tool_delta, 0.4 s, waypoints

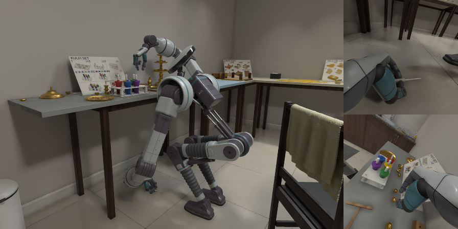R -251 47 1743, 0 100 0, -76 0 -65, 12, tips 21 35 153, 23 81 155, 9 54 92. L -134 1046 1582, 64 74 -20, -36 6 -93, 1, tips 26 -40 133, 28 -68 135, 9 -54 90. Base. Camera 1047, 0 24 97, 100 0 0

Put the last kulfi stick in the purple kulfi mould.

R500500500500500500501t500500500i500501499m500500500 L506498495500500501499t498496499i500503499m500500494 B500500500
